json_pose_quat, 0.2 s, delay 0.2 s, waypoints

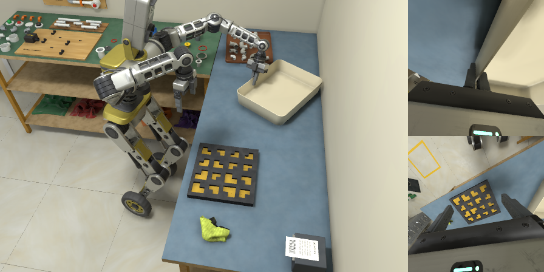R 392 -186 341, 0 0 -100, 0 100 0, 110. L 503 383 50, -5 -41 -91, 97 -24 6, 5. Base. Camera 924 -1141 1292, -29 62 -73, 91 41 -2
{"right": {"position": [0.392, -0.186, 0.341], "rotation": [0.000, -0.001, 1.000, 0.000], "gripper": 0.110}, "left": {"position": [0.503, 0.383, 0.050], "rotation": [0.152, 0.774, 0.596, -0.149], "gripper": 0.005}, "base": [0.000, 0.000, 0.000]}

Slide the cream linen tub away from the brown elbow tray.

{"left": {"position": [0.550, 0.355, 0.050], "rotation": [0.164, 0.686, 0.697, -0.129], "gripper": 0.000}}
